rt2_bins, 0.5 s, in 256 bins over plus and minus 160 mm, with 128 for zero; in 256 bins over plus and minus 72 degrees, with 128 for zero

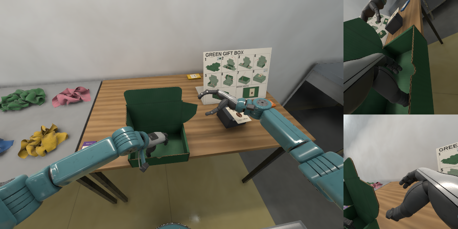R 578 -227 936, 0 91 -42, 93 15 33, 76, tips 15 2 124, 21 92 125, 4 92 125. L 455 8 814, 11 6 -99, -58 82 -2, 75, tips 15 -2 124, 21 -92 126, 5 -92 125. Base. Head -8 47. Camera 148 -12 1360, 67 -10 -73, -15 -99 0

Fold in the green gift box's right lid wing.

0 159 167 130 145 121 112 54 128 128 128 128 128 128 128 128 128 128 128 108 128 128 128 55 128 128 128 128 128 128 128 128 128 128 128 128 128 128
